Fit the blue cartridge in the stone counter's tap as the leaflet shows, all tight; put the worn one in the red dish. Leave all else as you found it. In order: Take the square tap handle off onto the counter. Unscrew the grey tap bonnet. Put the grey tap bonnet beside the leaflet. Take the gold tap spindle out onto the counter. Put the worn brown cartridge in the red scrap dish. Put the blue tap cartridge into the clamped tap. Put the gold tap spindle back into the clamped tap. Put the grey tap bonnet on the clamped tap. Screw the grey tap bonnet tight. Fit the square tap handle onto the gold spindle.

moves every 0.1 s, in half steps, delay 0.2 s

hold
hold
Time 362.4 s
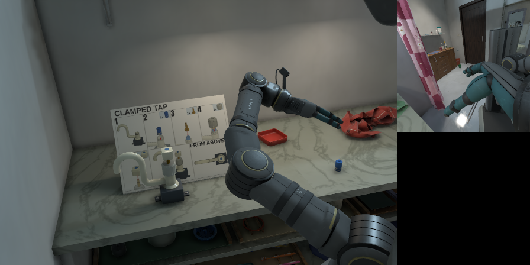C527 R577605466577558526539489409081t513490603i520589604m505590605e518603403

Ri501500500
Rm501500500
Ri502500500m502500500
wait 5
B504500495
B514499483
B529497466
B543494450
R499502508 B553493438
B559491429
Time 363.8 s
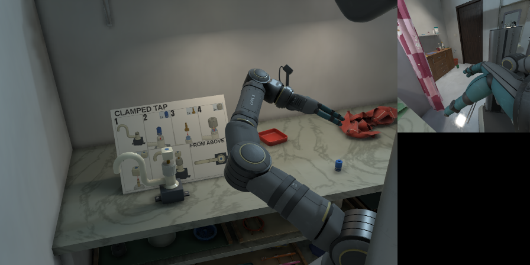C527 R581604474579558520532489406081t513490603i520589604m505590605e517603417

B562491425
B561491427
B556492434
B547494444
B535496459
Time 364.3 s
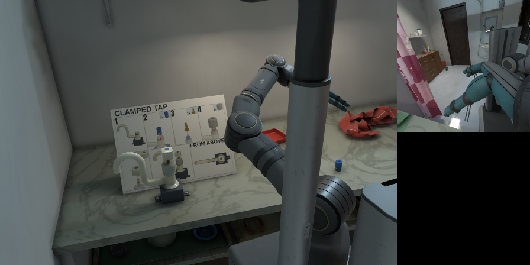C527 R596605496581558501510489401081t513490603i520589604m505590605e520603450

B520498476
hold
hold
hold
hold
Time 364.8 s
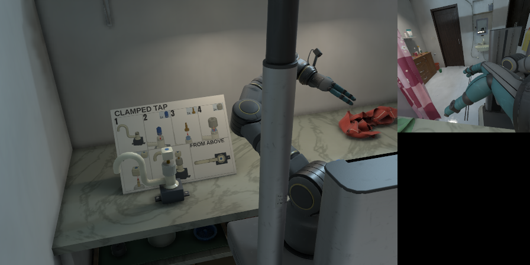C527 R605605504581558493499489401081t513490603i520589604m505590605e525603470

hold
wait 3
R497498504500496502500
R489494507501490504500
R480488513503482508500
R467480518503472510500
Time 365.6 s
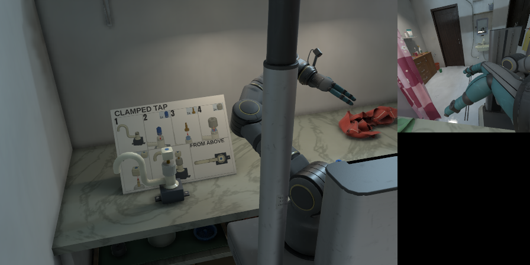C527 R604605504581559494500489401081t513490603i520589604m505590605e524603469

R456474524502462514500e465478461
R444468526503452519500e457472447
R431464531503442521500e453468435
R421460531503432523500e452460423
R411456532503424525500e454454409
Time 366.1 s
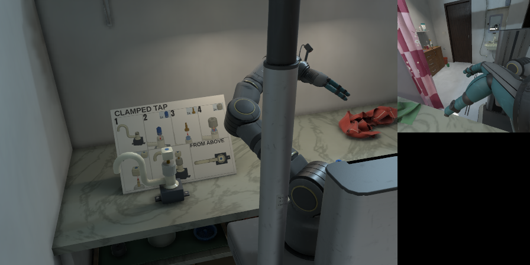C527 R598601508576564509519491402081t513490603i520589604m505590605e520600464

R401454531502416527500e460450395
R393452529500408526500e470444385
R385452526501400524500e479444376
R380452522499394522500e492442370
R376454517499388520500e509440366
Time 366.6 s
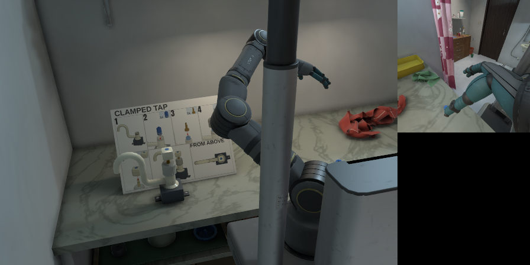C527 R578593516547575546569501428081t513490603i520589604m505590605e510589442

R373460511499386518500
R374466507502384514500
R372472502504384513500
R375482499505384511500
R376492495507386509500
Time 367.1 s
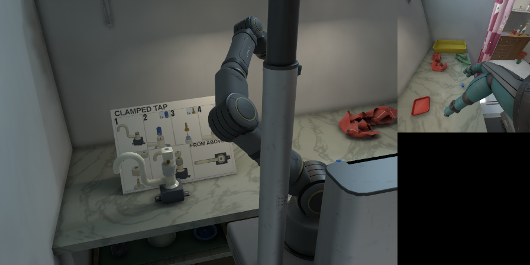C527 R552585519495578562599511493081t513490603i520589604m505590605e515578417

R376504493507390507500e599450425
R376518491509394505500e605454442
R376530489510400503500e608456463
R377544485510406501500e605462482
R377556481510412499500e599466502
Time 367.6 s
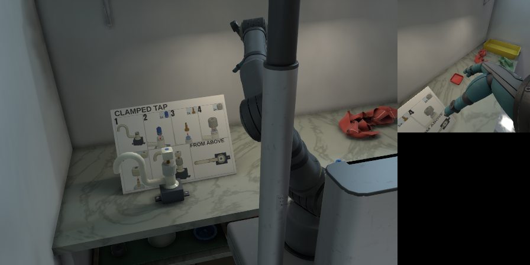C527 R528584518453575548581514557081t513490603i520589604m505590605e528570404

R380568477508418497500e589472516
R383576471508424497500e579476529
R386584466509430495500e565480537
R391588458507436493500e554484544
R397592453507442491500e542488546
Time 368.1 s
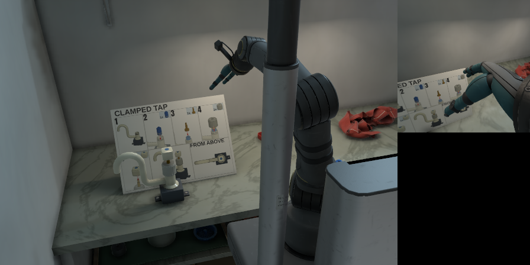C527 R504594513434573518536509593081t513490603i520589604m505590605e546564403

R408590451508448489500e530490547
R418588450508454489500e520494545
R428582450506460489500e512494542
R440576451506464489500
R452566455505470491500
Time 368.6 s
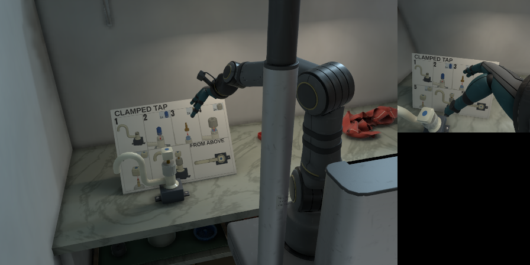C527 R485611504436577497499503600081t513490603i520589604m505590605e555561411

R461556462505476491500
R472542470503482492500
R481530479503486494500
R490518488
hold
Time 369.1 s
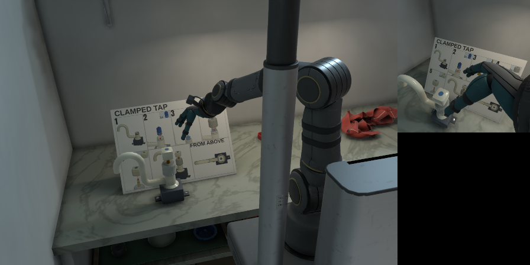C527 R475624494443581487478500598081t513490603i520589604m505590605e555561418

hold
R500500500
hold
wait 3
R504498503
hold
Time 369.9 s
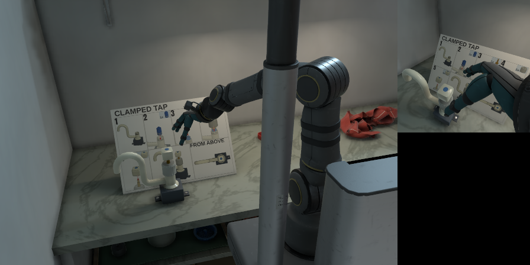C527 R474626493444582486476500597081t513490603i520589604m505590605e555561418

hold
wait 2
R494510503t500505501i500492501m500494500
R486520502500502500500t500511501i500486501m500489500
R480530501498504500500t500512501i500486501m500488500
R478534501t500513500i500490500m500488500
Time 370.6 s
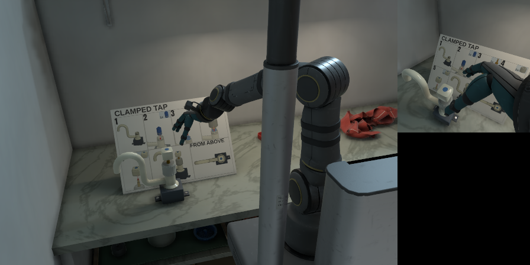C527 R473627493445582486476500597076t513494604i520581606m505584605e555561419

R476536501t500504500i500496500m500495500
R476536501500502502500t500505500i500497500m500495500
R474538498t500504500i500499500m500498500
R474540496t500511500i500496500m500495500
R475538494t500503500
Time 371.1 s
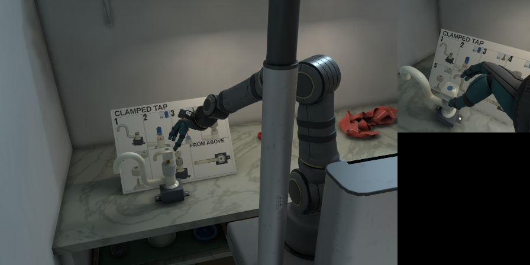C527 R468634493444582487478500597054t513506605i520572606m505573605e552561425

R477534495t500504500i500496500m500495500
R482524496t500503500i500496500m500495500
Ri500495500m500495500
R498506500t500504500i500495500m500495500
Rt500504500i500494500m500495500
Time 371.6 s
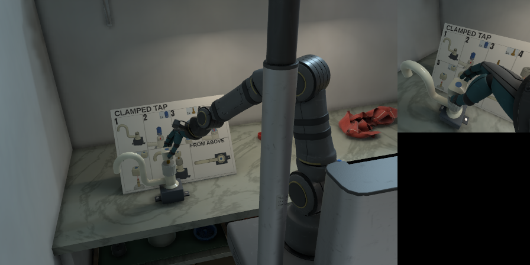C527 R464640492444582487478500598042t513512605i520567606m505567605e550562430

Rt500504500i500494500m500495500
Rt500504500i500494500m500495500
Rt500499500i500499500m500495500
Rt500501500i500498500m500499500
Rt501513497i499493498m500496498
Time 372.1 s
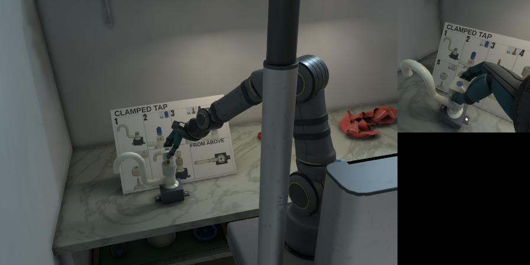C527 R464640492444582487478500598033t513515605i520560606m505560606e549562430

Rt502524494i499488497m500492497
Rt502530491i498485496m500488495
Rt502528492
R502490502t503528491m499487495
R502482502i499485495
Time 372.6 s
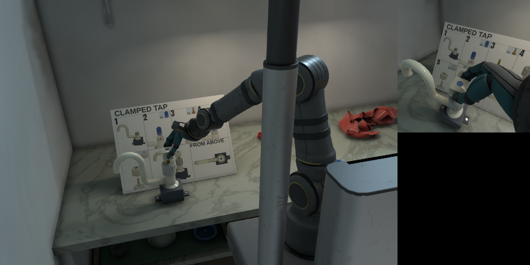C527 R464640492444582487478500598030t512517604i520559606m506559605e549562430

R502468502
R502454502
R502452500
R502454500
R500466500
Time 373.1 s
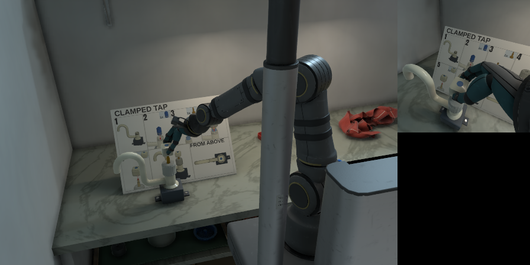C527 R464635492444582487478500598029t512517605i521559605m505559605e550562427

R502480500
hold
hold
hold
hold
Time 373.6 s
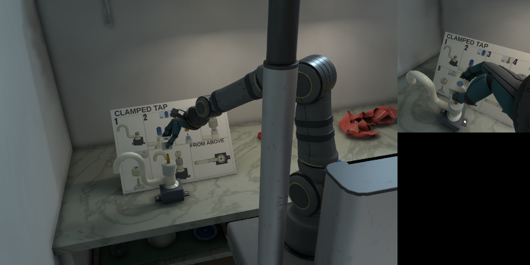C527 R464631492444582487478500598029t512517605i521559605m505559605e552561425

R488472496500496500500
R474448486500490500500
R442432470500482500500
R414436452500476500500
R390460438500474500500
R377486430500472500500
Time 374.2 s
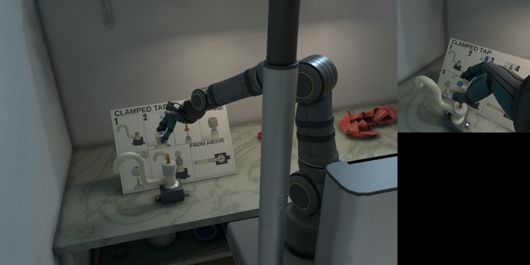C527 R459624489445582484473500596029t512517605i521559605m505559605e552561425

R373514430500472500500
R373538430500472500500
R378558432500472500500t505528491
R386576436500472502500
R393592441500472502500
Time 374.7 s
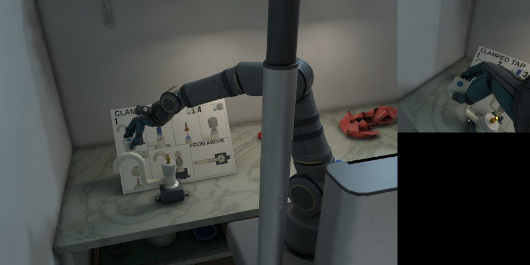C527 R434625475450582473454501589029t513517605i521559605m505559605e540565433

R405606446500472502500
R416618454500472502500
R427628459500472502500
R440636467500472502500
R451642475500472502500
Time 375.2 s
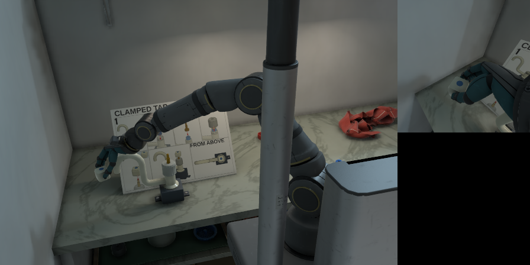C527 R415645464456582464438501579029t514517605i521559605m505559605e523576442

R464640483500474502500
R477634489500476502500
R488612496500482502500t501528491m500488496
R496588499500486502500
R500564502
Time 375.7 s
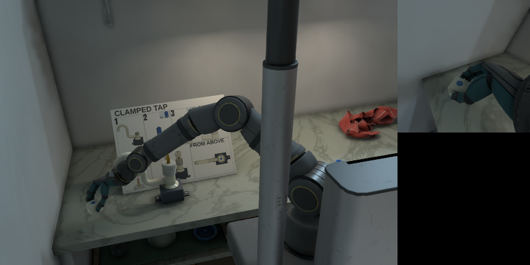C527 R408668460462582458427501568029t514517605i521559605m505559605e515590451

R500546500
R502528500
R502514500
hold
hold
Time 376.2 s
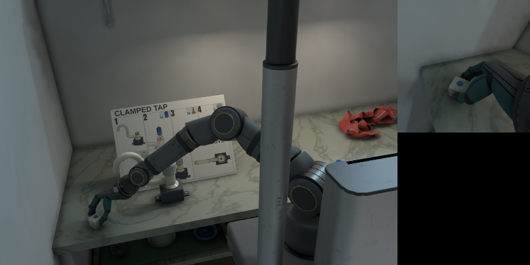C527 R407680460463582456423500564029t513517605i521559605m506559605e512601457

hold
Rt501515496i499492498m499494498
Rt499500500i500499500m500499500
Rt500499500i500501500m500501500
Rt500499500i500502500m500502500
Rt500499500i500502500m500502500
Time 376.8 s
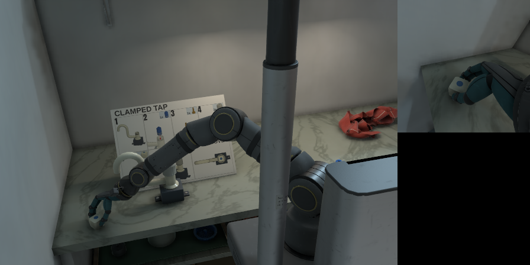C527 R407680460463582456424500564031t513516605i521559605m506559605e512601457

Rt500498500i500503500m500503500
Rt500493500i500508500m500508500
R502494500t500498500i499503500m500503500
R502476500t500495500i499507500m500507500
R502452500500504498500t500495500i499506500m500506500
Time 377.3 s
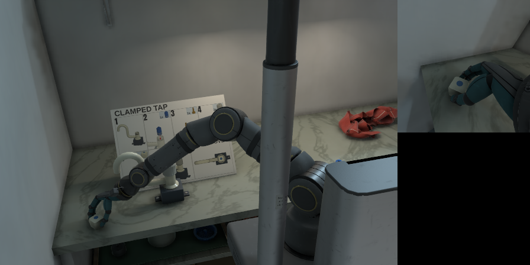C527 R407680460463582456424500564042t513511605i521566605m506566605e512601457

R504428501499514494500i500506500
R508410501500526488500t500497500
R511398506500538484500
R515388508501546482500e505418394
R521382511499550482500e510430398
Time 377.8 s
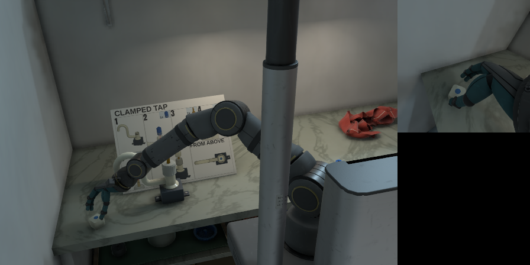C527 R408670460463583458429503570054t513506605i520572605m506572605e513594452

R526380514499552482500e516442411
R532382517499554482500e519454424
R538384519501552480500
R543388522501552480500
R549394527501552478500
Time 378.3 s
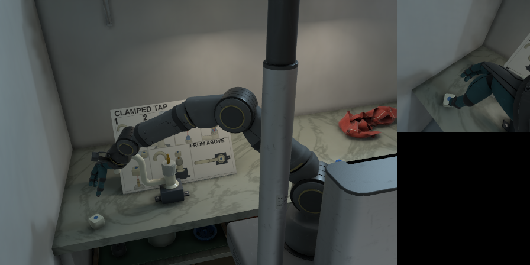C527 R413647463462588471458512590054t513506605i520572605m506572605e515579431

R556400530499552478500
R562404535499552478500
R567412538499552480500
R573418541501552480500
R581428544501552480500
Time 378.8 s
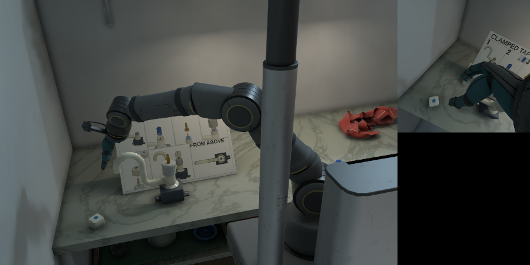C527 R422630468466592482489515598054t513506605i520572605m506572605e518576427

R586438548499552478500
R592450551499552478500
R595464554499552478500
R597482556499552478500
R597498556499550478500
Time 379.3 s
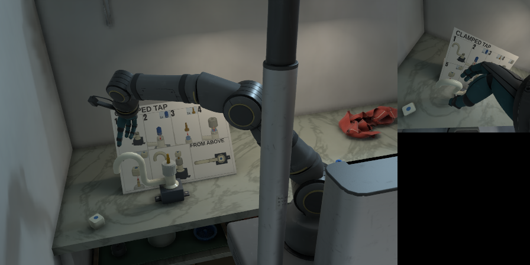C527 R439617478474596492528515595054t513506605i520572605m506572605e519574427

R595522556499550478500
R590542553499550478500
R578564545499552478500
R565580539499552480500
R548594529499550480500
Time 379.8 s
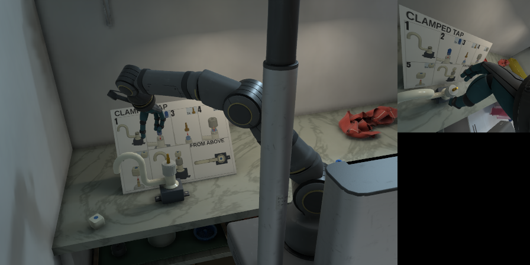C527 R456621488487599498559509580054t513506605i520572605m506572605e519575429

R533598521499548482500
R520598513500540484500
R511592508500530488500
R506586503
R504580501
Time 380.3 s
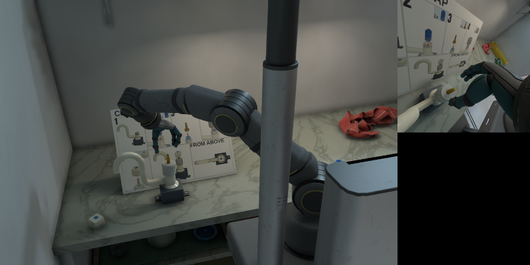C527 R463637492497600500580502560054t513506605i520572605m506572605e513581432

R502570500
R502556500500502500500
R502536500
hold
hold
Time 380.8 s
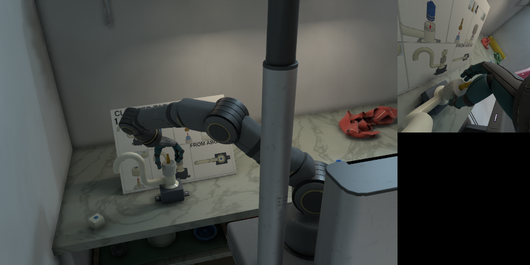C527 R464651492500600500583500556054t513506605i520572605m506572605e508587434

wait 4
R500500502
Rt500502500i500497500m499497500
Rt500504500i500495500m499495500
Rt500504500m500495500
Rt500504500i500495500m500495500
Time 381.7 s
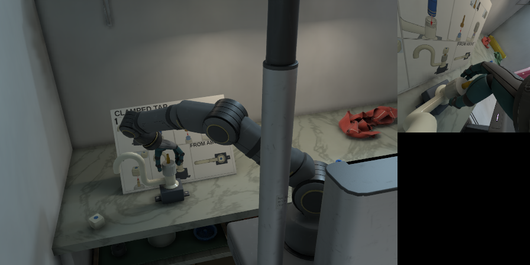C527 R463653492500600500583500556054t513506605i520572605m506572605e508588434

Rt500504500i500495500m500495500
Rt500504500i500495500m500495500
R502498500t500504500i500495500m500495500
Rt499500500i500499500m500499500
Rt500510498i499495499m500495498
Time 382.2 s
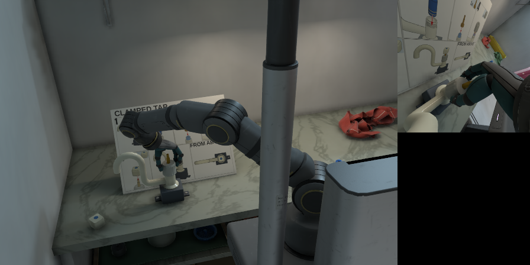C527 R463653492500600500583500556041t513511605i520564606m505564606e508588434

Rt501521496i499491498m500491497
R500498500500498500500t502528493i498487497m500487496
R502498500500496500500
R502498500500490500500t502528493i498485497m499485496
R502498500500478500500
R502498500500460500500i499485497
R502498500500424500500
R500498502500388500500
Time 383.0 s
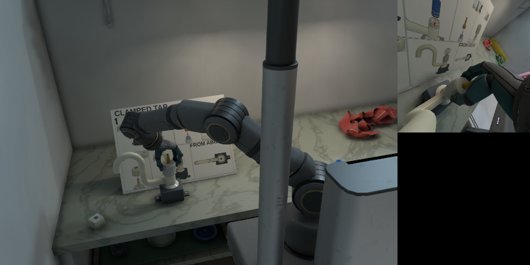C527 R463653492500600500579500561038t514513605i520563605m505563605e508587433

R500498502500362500500t496528493
R500498502500348500500
R500498500500344500500t494528492m501488496
R502500498500344500500
R502500498500358500500
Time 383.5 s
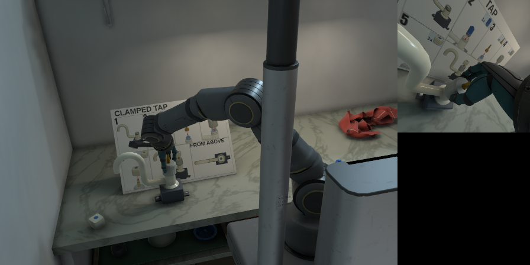C527 R463653492500600500516500599037t515512605i520561605m504562605e520574428

R504500499500372500500
R506500501500386500500
R506500503500396500500
R505500505500400502500t501527493m500484495
R505500505500402502500
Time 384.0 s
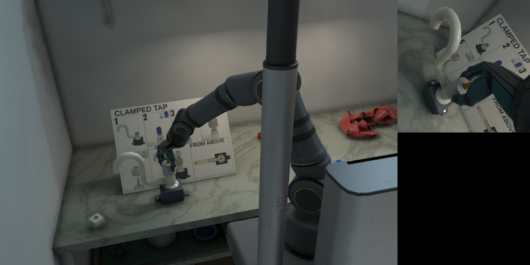C527 R463653491501600500433501574037t512514604i521562605m505564605e536566433

R503500505498388502500
R503500505496372501500
R503498505496356501500
R503498506495348503500
R503498506495344503500
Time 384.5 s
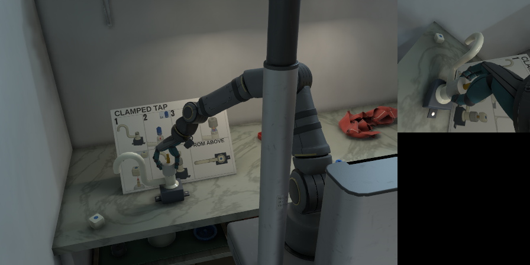C527 R463653491502600502401502510037t512513604i521562605m504564605e547570451

R503498506496346501500t502524494i498489497m501488496
R503500506496380501500t500511499i499495499m500495499
Rt498500500i500501500m500501500
R503500505t497499500i500501500m499502500
Rt497499500i500501500m500502500
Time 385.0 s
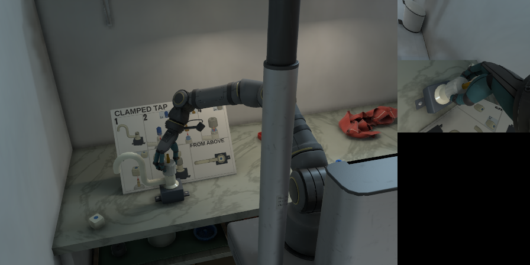C527 R463653491500600501437501422039t515512605i521563605m505564605e543592472

Rt498498500i500501500m500502500
R502500502498504500500t499496499i500504500m500504500
R502500502498540500500t500495500i499507500m500507500
R502498500500584500500t500497500i499507500m500505500
R502498500500624500500t500499500i499503500m501502500
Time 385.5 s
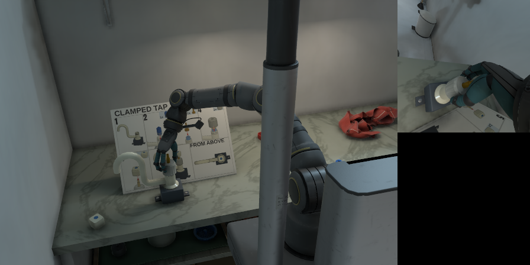C527 R463653492500600500438500422048t512508604i521568605m505569605e542593473

R504498501500646500500t500501500
R504500501500654500500
R506502503500656500500
R506500503500644502500
R504496503501628504500
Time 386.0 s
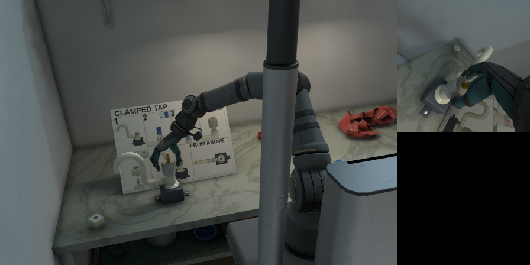C527 R463653491502600500401502489052t512507605i520572605m506571605e550578462

R502492502501612504500
R500490502501604504500
R500490502502602502500
R500490502504602503500
R500492502504612501500
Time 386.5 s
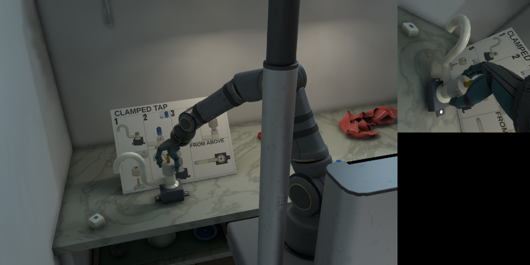C527 R463654491501600498428502569052t512507605i520571605m506571605e539566436

R499492504504628501500
R499492506506644499500
R501494506506654499500
R502496502505658497500
R502498500504658499500
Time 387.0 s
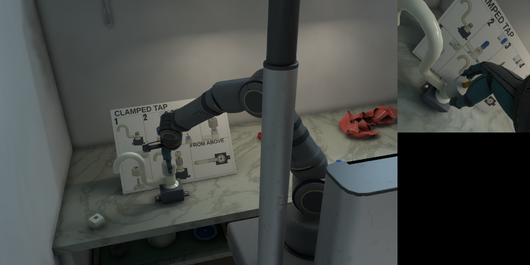C527 R463653492500600498492502600052t512507605i520571605m506571605e529569429

R501498496502632498500t500505500i500495500m500495500
R501500496502590498500
R501500496500546498500i500495500m500495500
Rt501504500i500495500m500495500
Rt501499500i500495500m500495500
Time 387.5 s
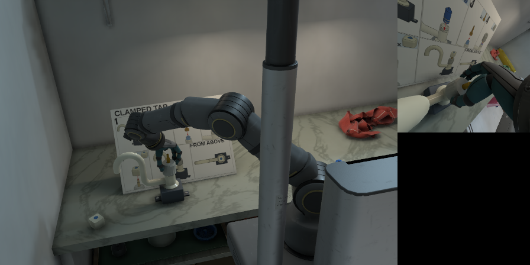C527 R463653492499600500571500571045t512510605i520567605m506567605e511583430

Ri500495500m500499500
Rt501506499i500498499m500497499
Rt501517498i499493499m499492498
Rt502527494i498488497m499487496
R502498500500476500500t502524495m499488496
R502498500500432500500t502522495i499487497m500487496
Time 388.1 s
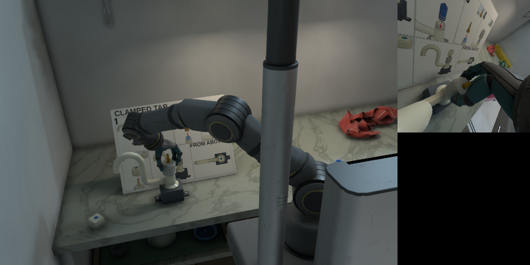C527 R463653492500600500574500567039t513512604i520564605m505565605e510585431

R502498500500388500500t501520496i499488498m500488497
R502498500500358500500t500519496i499489498m500489497
R502498500500346500500i499491499m500490498
R500498498500342500500m500491498
R503498496500350500500t500519497
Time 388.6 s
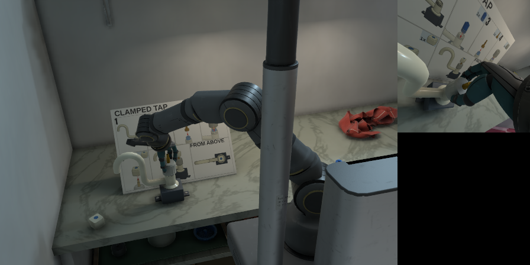C527 R463653492500600500528500596038t513512604i520562605m505563605e518576428

R503500496500364500500m500492498
R502500498500378500500
R504500499502390500500t499517497m500490497
R504500501502396500500
R504500503500400502500
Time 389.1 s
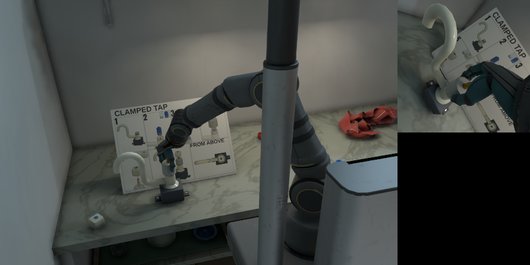C527 R463653491501600499434501575038t513513604i520564606m505565605e537566433

R504502503498394502500
R504500503496378501500
R502498502495360503500
R502496502495348503500
R504496503495344505500
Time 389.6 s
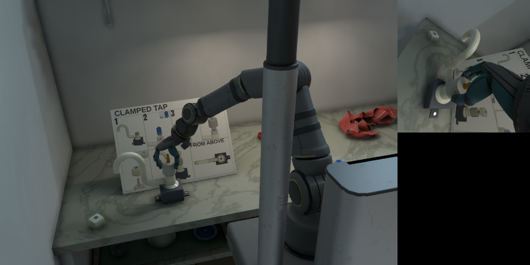C527 R463653491503600501402502521038t513513604i520563606m505565605e545569447

R504498503495342503500
R505498505496360501500t500511499i499495499m500495499
R503500505498402502500t500502500i500499500m500499500
R503500505t499500500i500501500m500501500
Rt498499500i500501500m500502500
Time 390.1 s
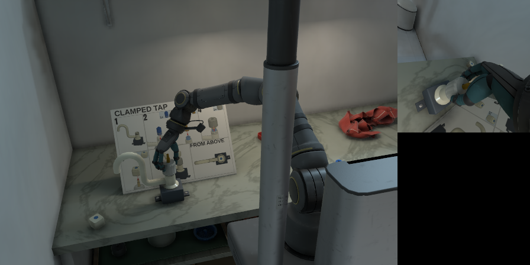C527 R463652491500600501429501429039t514511605i520563606m505564605e545587469

R503500505498512500500t498498500i500502500m500502500
R502498502498558500500t499497500i500502500m500503500
R502498502498604500500t500495500i499507500m500506500
R502498502500636500500t500497500i499507500m500505500
R504500501500652500500t500499500i500505500m500503500
